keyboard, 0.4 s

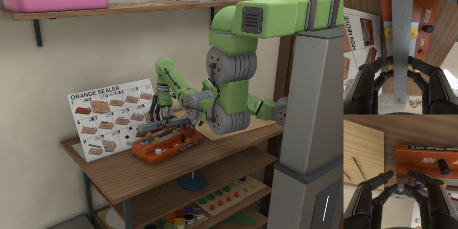R 103 624 1399, -26 86 44, -72 14 -68, 28, tips 18 -22 147, 18 22 147, -18 13 148, -18 -13 148. L -57 591 1323, -10 99 -10, 68 0 -73, 23, tips 18 19 146, 18 -20 145, -18 -20 146, -18 19 146. Base. Camera 716, 0 38 92, 100 1 0

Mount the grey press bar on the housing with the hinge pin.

R> a4 w3 L> x15
